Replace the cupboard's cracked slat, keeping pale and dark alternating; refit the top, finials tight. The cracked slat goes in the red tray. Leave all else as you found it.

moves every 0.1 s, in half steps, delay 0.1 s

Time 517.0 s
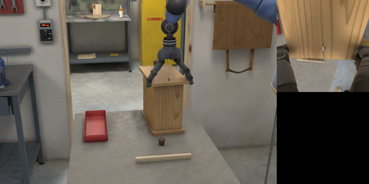C520 R534634644501600500598499521152t500400671i515600672m485600672e573508739

hold
R500494498498502500500
R500490498
R502484498496500499500
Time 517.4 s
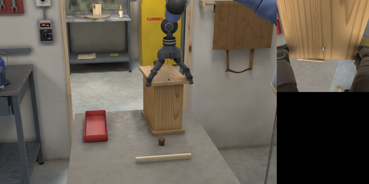C520 R534634644501600500598499520152t500400671i515600672m485600672e573508739

R502480498494500499500
R502478498492500499500
R502476500492500499500
R500478500494500499500
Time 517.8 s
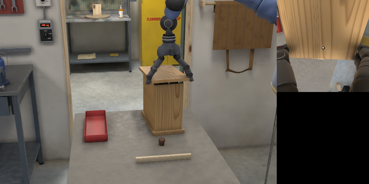C520 R534630645502600494598499520152t500400671i515600672m485600672e576508743

R500482498494500499500
R500486498
R498488498498502500500
R487492495498508500500
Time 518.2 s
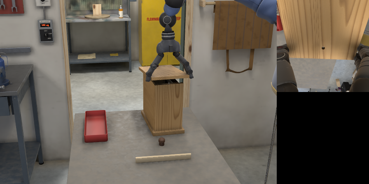C520 R534627645503600491598499520152t500400671i515600672m485600671e578509747

R469496492500514500500e490504490
R447496492502524498500e481506480
R430496493503532496500e476512475
R425498498500534498500e478516478
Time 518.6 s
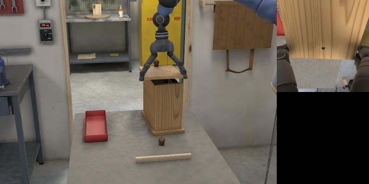C520 R527627644503599490600498509152t500400671i515600672m485601671e576509745

R424500504500536498500e477518479
R429498511500536498500t500522509i500480508m500481508e479518480
R428498515502534498500e479518480
R429500521503534496500e479520482
